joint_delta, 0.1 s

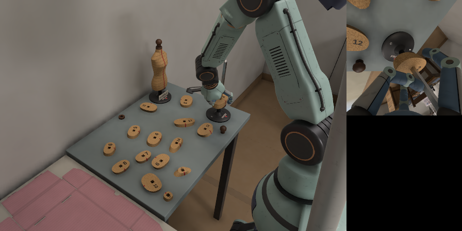R joints 25 22 123 -57 30 123, 330 -298 902, -6 -49 -87, -10 -86 50, 70, tips 0 28 102, 44 25 147, -44 25 147. Torso joints 261. Base. Camera 37 634 1576, 37 -70 -61, -88 -48 1

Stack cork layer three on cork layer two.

R490495497511514494499t500500500i500500500m501500500
